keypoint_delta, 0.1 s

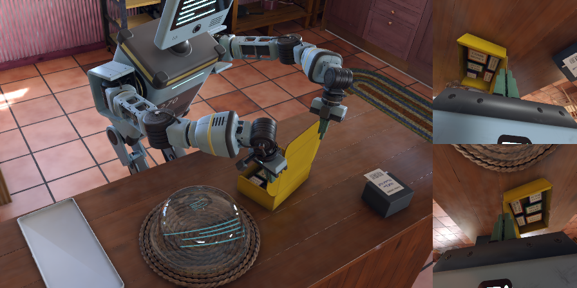R 210 927 996, 23 95 20, -65 0 76, 2. L 404 926 1220, -14 96 -25, 85 -1 -53, 2. Base. Camera 1104, 3 63 78, 100 -5 0

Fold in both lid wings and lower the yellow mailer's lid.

R489500513505500490515500486 L485501509511500497516500487 B500500500
